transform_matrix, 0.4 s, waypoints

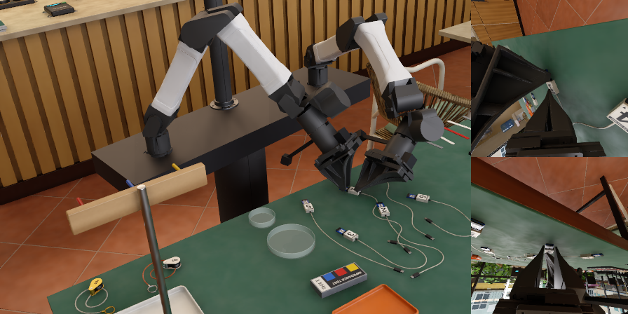R 472 -49 15, 63 20 -75, -30 95 0, 20. L 506 -36 17, 2 -79 -62, 13 61 -78, 0. Camera 1195 -879 717, -71 51 -49, 63 78 -9
right matrix: -0.712 -0.299 0.635 0.472 -0.224 0.954 0.198 -0.049 -0.665 -0.001 -0.747 0.015; gripper: 0.020
left matrix: -0.991 0.129 0.022 0.506 0.062 0.615 -0.786 -0.036 -0.115 -0.778 -0.618 0.017; gripper: 0.000

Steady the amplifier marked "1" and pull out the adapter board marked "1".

right matrix: -0.720 -0.295 0.628 0.472 -0.228 0.955 0.187 -0.049 -0.655 -0.009 -0.755 0.013; gripper: 0.011
left matrix: -0.993 0.119 0.022 0.506 0.057 0.624 -0.779 -0.036 -0.106 -0.772 -0.626 0.017
